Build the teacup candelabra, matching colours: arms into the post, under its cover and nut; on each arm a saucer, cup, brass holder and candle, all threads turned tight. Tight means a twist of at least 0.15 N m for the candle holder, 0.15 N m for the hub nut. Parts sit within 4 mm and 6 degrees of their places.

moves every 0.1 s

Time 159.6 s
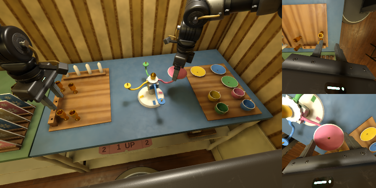C553 R544614366500600500544500590091e589521332 L427594311500600500491500400038e380495282

R500509500
hold
hold
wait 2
R500500499500500500514
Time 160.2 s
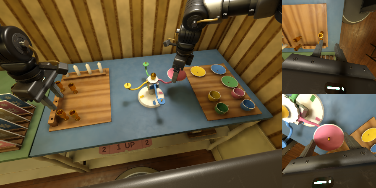C553 R544617366500600500544500590091e589522332 L427594311500600500491500400038e380495283

hold
hold
hold
hold
hold
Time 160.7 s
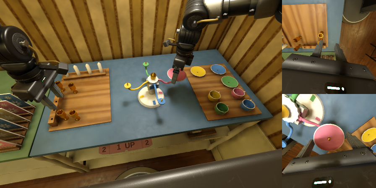C553 R544617365500600500544500590105e590522332 L427594311500600500491500400038e380495283

R501491500
R500474500501501500500
R510468506502505500500
R527477515503509501500
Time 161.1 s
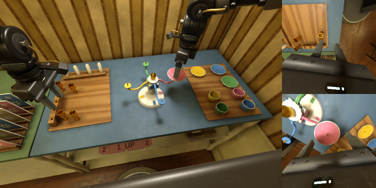C553 R547607367500600502548498588105e592517330 L427594311500600500491500400038e380495283

R541488522504512501506
R548496526505513501500e526500489
R548499526505512501500
R547499526505512501500
